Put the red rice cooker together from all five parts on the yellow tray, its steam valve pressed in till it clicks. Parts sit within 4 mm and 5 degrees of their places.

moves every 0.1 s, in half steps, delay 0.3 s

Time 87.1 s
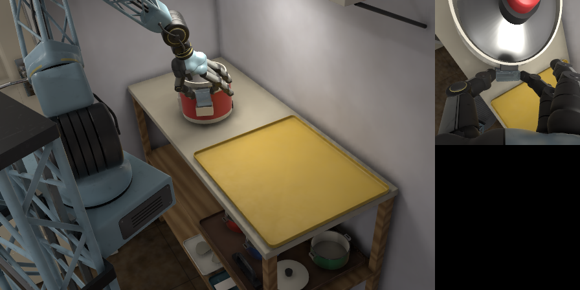C536 R469697600519594527598481498045t500465675i530594676m500533677r470595676e386554533

R501504499
R500506500
hold
R499504499
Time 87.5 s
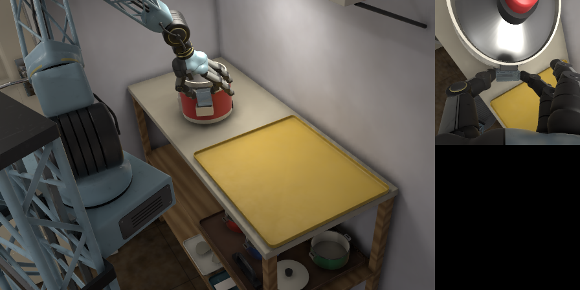C536 R470697600519594527598481498045t500465675i530594676m500533677r470595676e387554533

R499502499
R501500499
hold
R501498499
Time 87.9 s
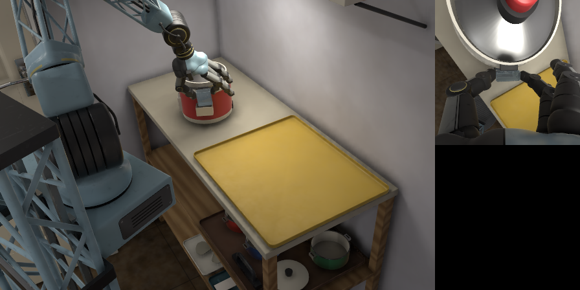C536 R470697600519594527598481497045t500465675i530594676m500533677r470595676e387554533

R501498496
R500502497
R499504499
R500504500
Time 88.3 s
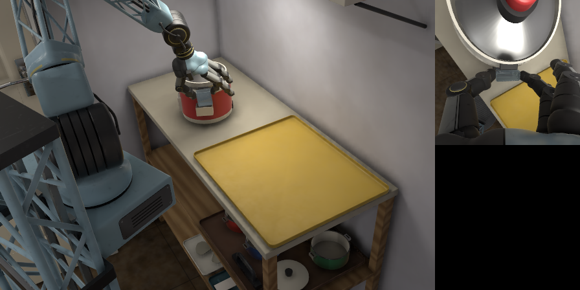C536 R470697600519594527598481498045t500465675i530594676m500533677r470595676e387553533

R500504500
R500506500
hold
R501506499
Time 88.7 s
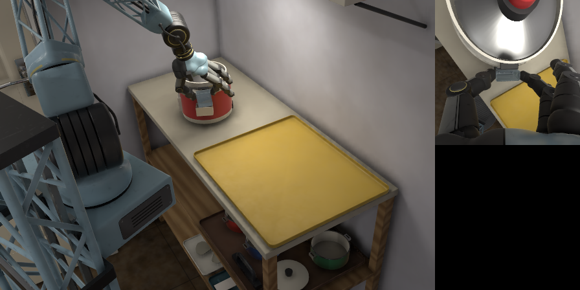C536 R470697599519594527598480498045t500465675i530594676m500533677r470595676e387553533

hold
R500506500
R500506500499500499500
R500506500499498499500
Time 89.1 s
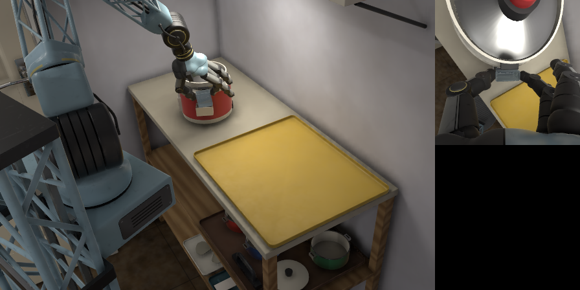C536 R470698599520594527598480498045t500465675i530594676m500533677r470595676e387553533

hold
R501502499
R503500500500500500500
hold
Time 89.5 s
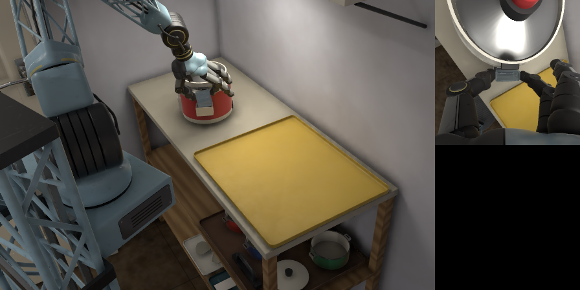C536 R470698600520594527598479499044t500465675i530594676m500532677r470595676e387554534

R504500498
R503498497
R500502497
R499504499
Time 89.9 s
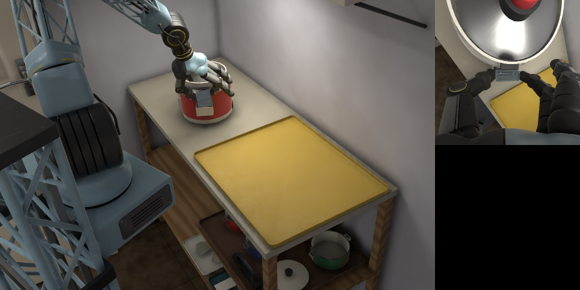C536 R470698600520594527598479499045t500464676i530594676m500532677r470595676e387554533

R500504500
R500504500
R497504500
hold
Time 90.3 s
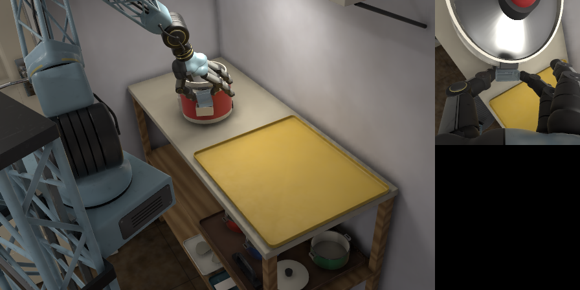C536 R470698599520594527598479499045t500464676i530594676m500532677r470595676e387553533

R496500499
hold
R497500500
R500498503
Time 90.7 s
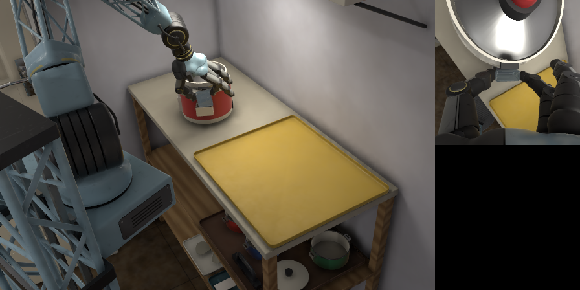C536 R470698599521594527598479499045t500464676i530594676m500532677r470595676e387553533

R500500503
R499504501
R500506500
hold
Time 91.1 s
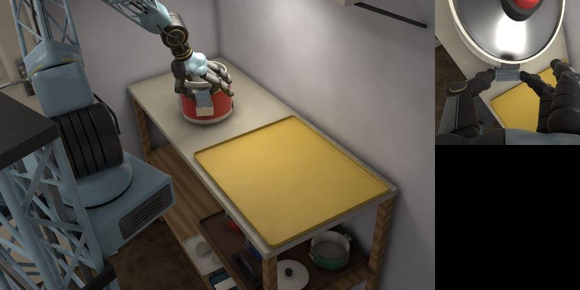C536 R469698600520594527598479499045t500464676i530594676m500532677r470595676e386553533

hold
R500506500
hold
hold
Rm500484496
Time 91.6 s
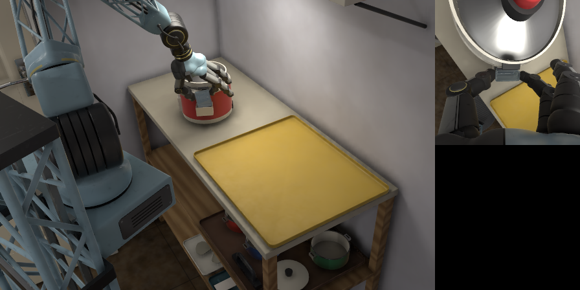C536 R469698600520594527598479499045t500464676i530594676m500532677r470595676e387553533

R500504500500500500500
R500504500500498497500
R500506500498498496500
R503506500
R504502501
R506500503
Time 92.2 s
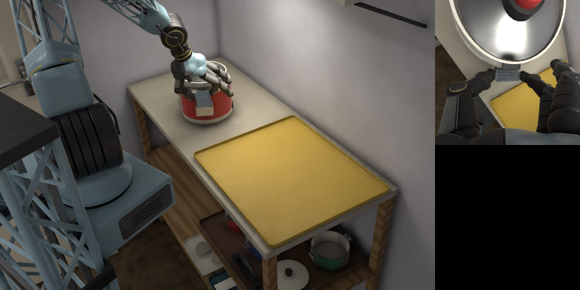C536 R469698600521594527598478499045t500464676i530594676m500532677r470595676e386553533

R503502500
R500504500
hold
R501506501
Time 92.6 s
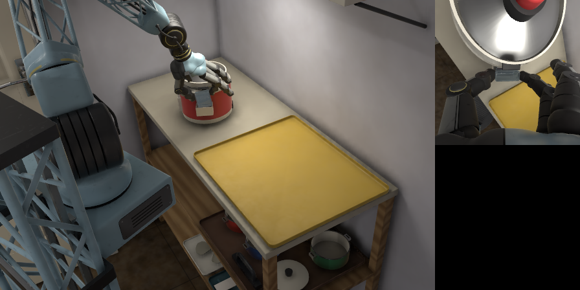C536 R469698600522594526597477500045t500464676i530594676m500532677r470595676e385554533

hold
R504504501
R504502501
hold
R500504500
R500506500
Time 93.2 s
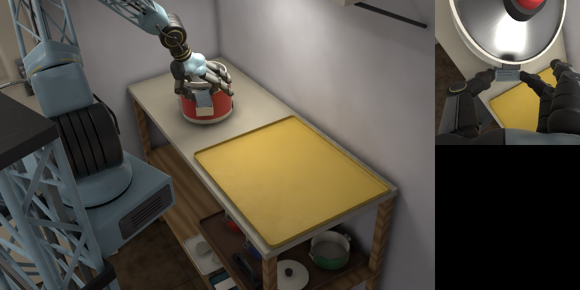C536 R469698600522594526597477500044t500464676i530594676m500532677r470595676e385554533

hold
R503506500
R506504500
R503502500
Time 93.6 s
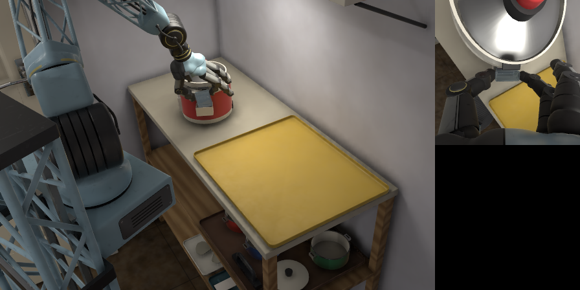C536 R469698600522594526597477500044t500464676i530594676m500532676r470595676e385554533

hold
R500504500
R500506500
hold
R503506500
R504504498
R503502497
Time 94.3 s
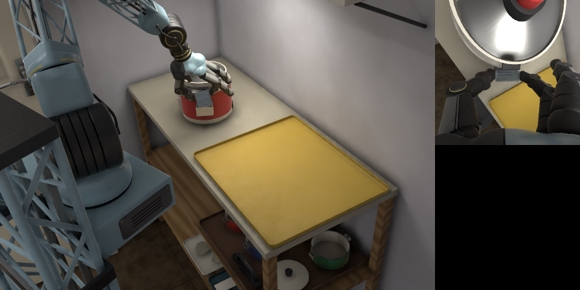C536 R469698600522594526597477500045t500464676i530594676m500532676r470595676e385554533

R501504499
hold
R501506499
R501506499
R503504497
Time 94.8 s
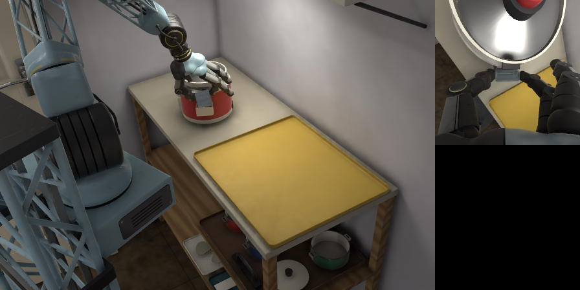C536 R469698599522594526597477500044t500464676i530594676m500532676r470595676e386554533

R503502497
R501504499t500513497m500485497
hold
hold
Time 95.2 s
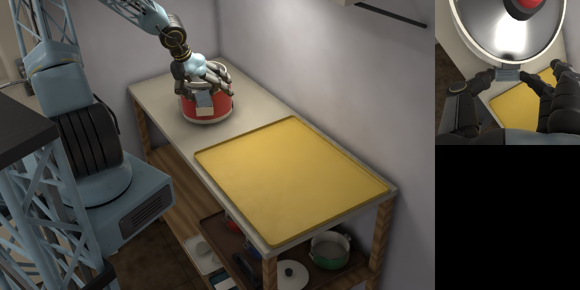C536 R469698599522594527597477500044t500464676i530594676m500532676r470595676e386554533

R501506499
hold
R501502496
hold
R503502497
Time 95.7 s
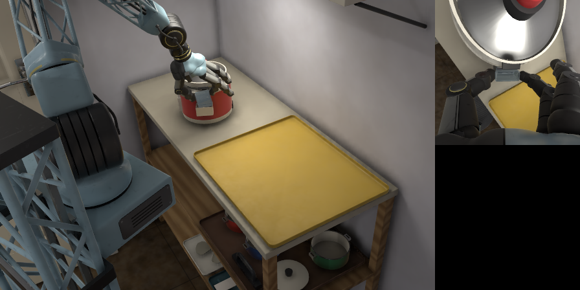C536 R469698599522594527597477500045t500464676i530594676m500532677r470595676e386554533

R503500500
hold
R500502500
R497498500
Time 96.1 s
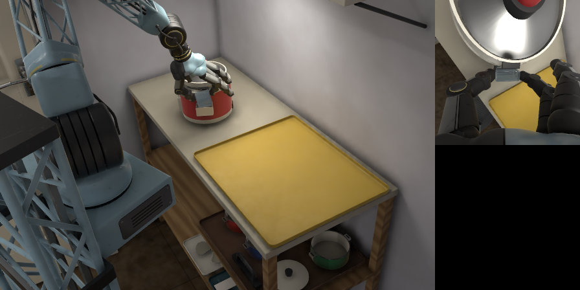C536 R469698599522594527597477500045t500464676i530594676m500532677r470595676e386553533

R499500501
R500502503
R501504501
R500506500
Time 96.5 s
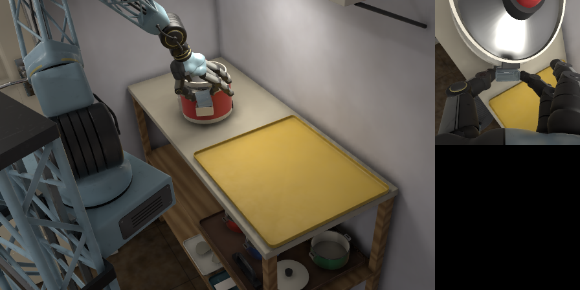C536 R469698599522594526597477500045t500465676i530594676m500533677r470595676e386553533

hold
hold
R501502501
R500500503
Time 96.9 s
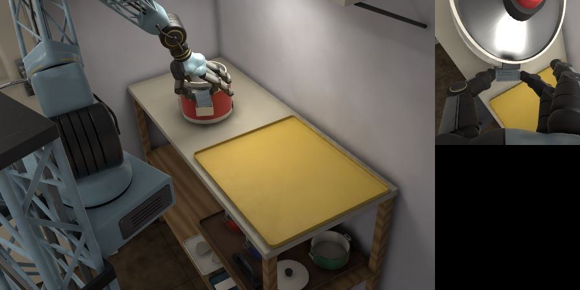C536 R469698599522594526597477500045t500465676i530594676m500533677r470595676e386554533

hold
R502500504
R504498504
R503502503
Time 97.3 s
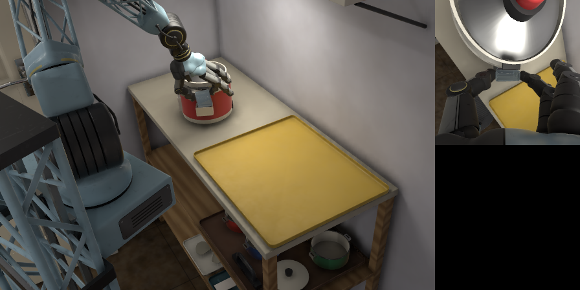C536 R469698600522594526597477500045t500465676i530594676m500533677r470595676e385554533

R500504500
hold
R500504500
R501502501
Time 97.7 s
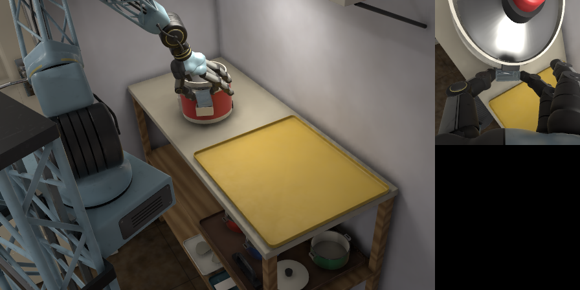C536 R469698600522594526597477500045t500465676i530594676m500533677r470595676e386554533

R503500503
R504500504
R504500501
R504498501
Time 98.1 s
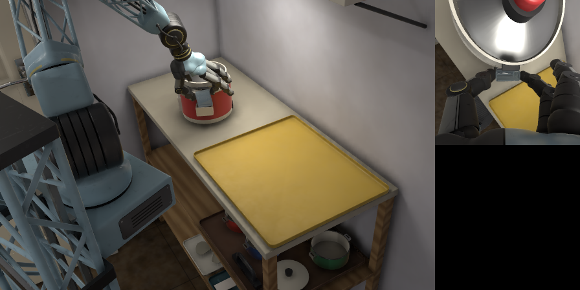C536 R469698600522594526597477500045t500465676i530594676m500533677r470595676e386554533

R503500500
R500504500
hold
R500506500
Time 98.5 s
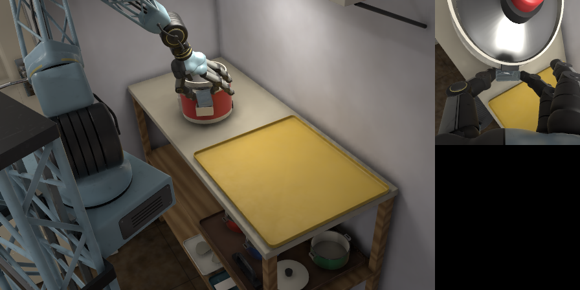C536 R470698600522594526597477500045t500465676i530594676m500533677r470595676e386554533

hold
hold
R503502500
R504502501
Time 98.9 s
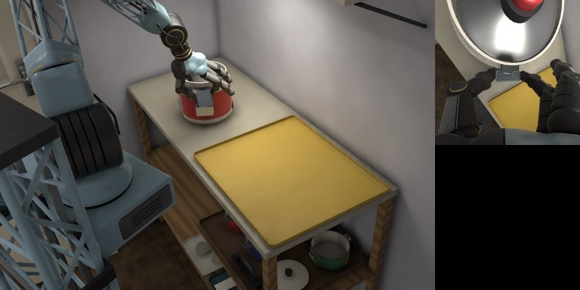C536 R470698600522594526597477500045t500465675i530594676m500533677r470595676e386554533

R506502500
R504500498
R500502500
hold
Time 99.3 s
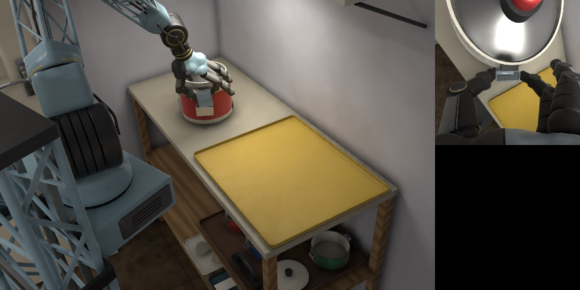C536 R470698600522594526597477500045t500465676i530594676m500533677r470595676e386554533

R497504500
hold
R500506500
hold
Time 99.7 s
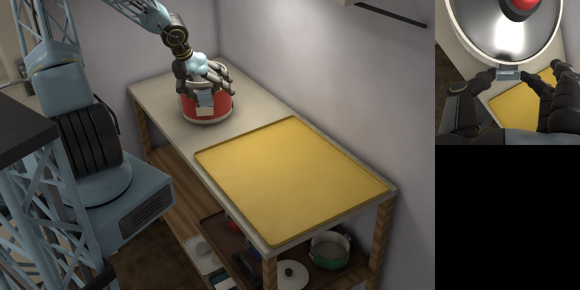C536 R470698600522594526597477500045t500465676i530594676m500533677r470595676e387553533

R499502499
R500502497
R501500499
R501498496
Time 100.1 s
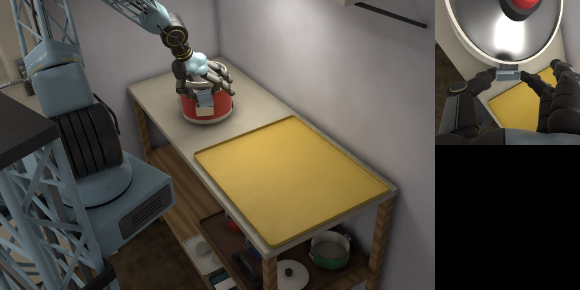C536 R470698600522594526597477500045t500465675i530594676m500533677r470595676e387553533

R498500496
R500502497
R500504500
R500504500
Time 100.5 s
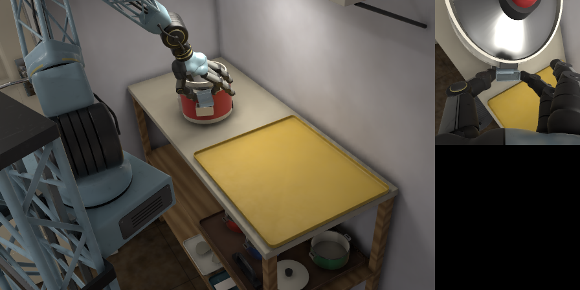C536 R470698599522594526597477500045t500465676i530594676m500533677r470595676e387553533

hold
hold
R501498499
R501492499
R499492499500502506500
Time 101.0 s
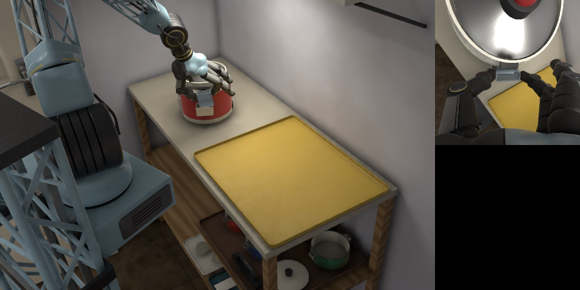C536 R470698599522594526597477500045t500465675i530594676m500533677r470595676e387553533

R497494500501504511500
R499498501499504513500
R499498501499504513500
R499500499
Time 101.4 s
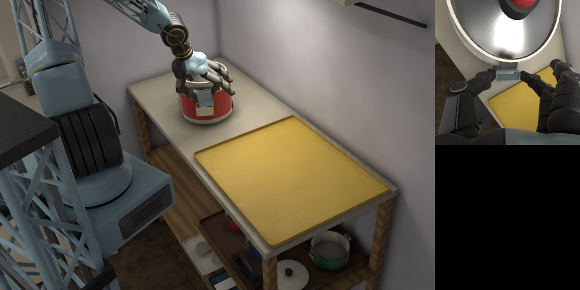C536 R470697599521594526598478499045t500465676i530594676m500533677r470595676e388552532

hold
R500500500500500503500
hold
hold
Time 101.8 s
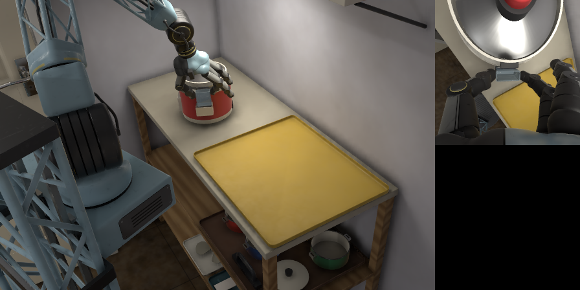C536 R470696599514596526599486497045t500465676i530594676m500533677r470595676e391551533

hold
hold
hold
hold
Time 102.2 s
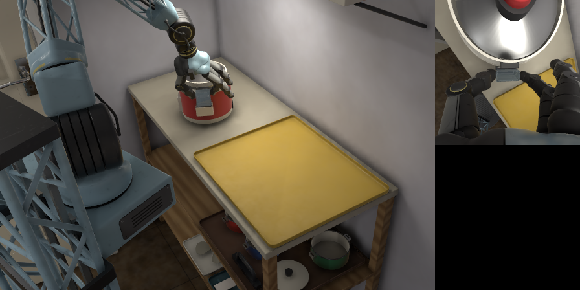C536 R470696599513596526599487497045t500465676i530594676m500533677r470595676e392551533

R500504500
R500508500
R500510500
R501510499
R501510499
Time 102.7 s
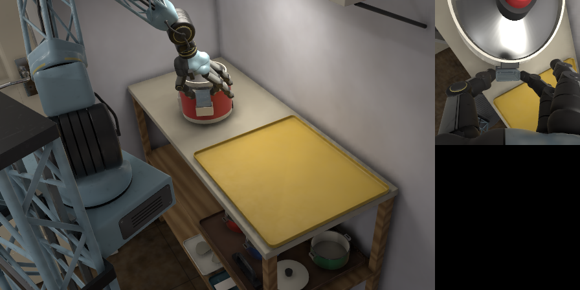C536 R469697599513596526599487497045t500465676i530594676m500533677r470595676e392551533

R500510500
R500510500
R500510500
R500510500
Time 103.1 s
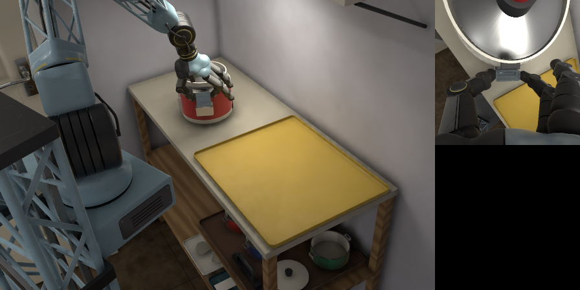C536 R470699599513596526599487496045t500465676i530594676m500533677r470595676e393552534

R500510500e496510507
R500510500e496510507
R500510500
R501510499
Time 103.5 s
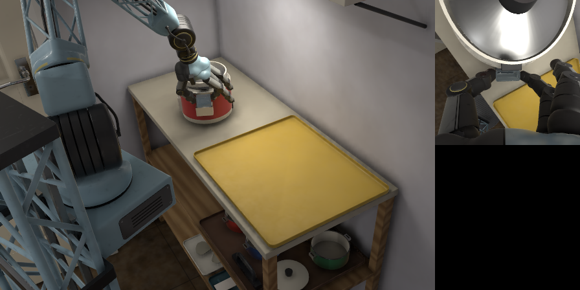C536 R470702599513596526599487496045t500465676i530594676m500533677r470595676e394553535

R501512499
hold
R500504500
hold
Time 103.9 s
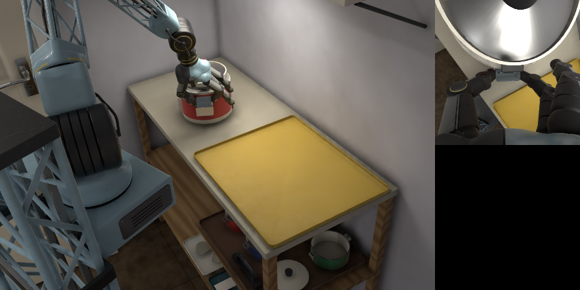C536 R470704599513596526599487496045t500465676i530594676m500533677r470595676e394555537

hold
Rt500509498m500487497
R500498500t500503499m500495499
Rt500499500m500501500
R500496500
R501492499t500499500
R501488499t500499500m500501500
R500474500t500497500m500503500
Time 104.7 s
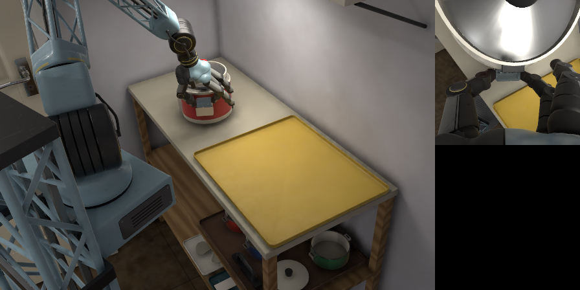C536 R470704599513596526599487496047t500464675i530594676m500534678r470595676e394555537

R496458496t500492500i500510495m500507500r500510495
R485454478506500500500t500489500i500517491m500510500r500517490
R469464459513500498500t500488500i500517491m500511500r500517490e508436443
R464476454516500501500t500488500i500516489m500512500r500515489e520436442
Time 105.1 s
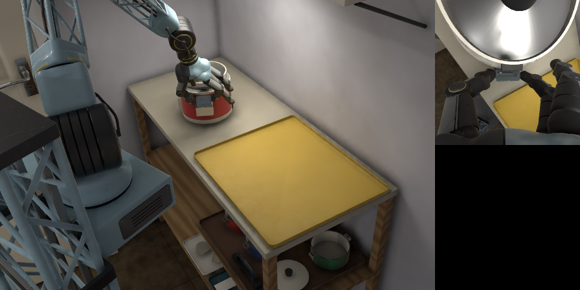C536 R470702599513596526599487496050t500463676i530594676m500536678r470595676e394553536

R465486455516500501500t500488500i500514489m500511500r500514490e521446449
R466492456513500501500i500511491r500510492e506462460
R466494454513500501500r500507494e477480469
R464494454513500501500i500504497e455494476
